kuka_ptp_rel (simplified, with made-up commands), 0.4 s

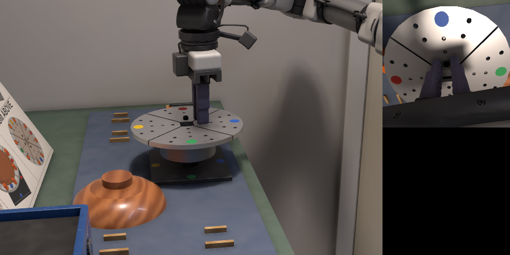R joints 63 96 -76 122 -77 98 -136, 634 -9 110, 0 1 -100, -29 96 1, 15. Torso joints 568. Camera 589 959 446, 6 -94 -35, -100 -6 -3

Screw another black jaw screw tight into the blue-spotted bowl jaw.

PTP_REL {A1 -0.34, A2 -1.65, A3 1.02, A4 0.17, A5 -0.81, A6 1.66, A7 -20.52}
GRIP(2.2)
